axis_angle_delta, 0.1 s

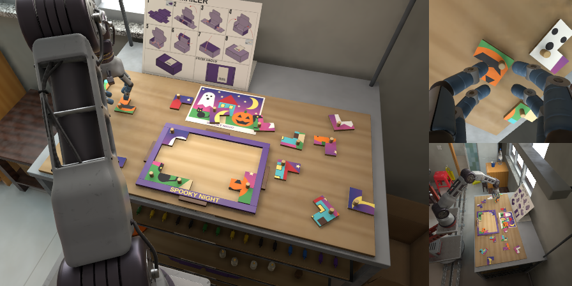R 836 333 950, 0 -1 -100, -59 81 0, 32, tips 19 -24 146, 18 24 146, -18 23 146, -18 -24 147. Base. Camera 156 -192 1677, 60 17 -78, 26 -97 -1

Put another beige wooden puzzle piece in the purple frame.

position: 0.7 0.7 -0.7; rotation: 0.63 -0.32 -0.71 0.7; gripper: 3.2; thumb: 0.0 0.0 0.0; index: 0.0 0.0 0.0; middle: 0.0 0.0 0.0; ring: 0.0 0.0 0.0
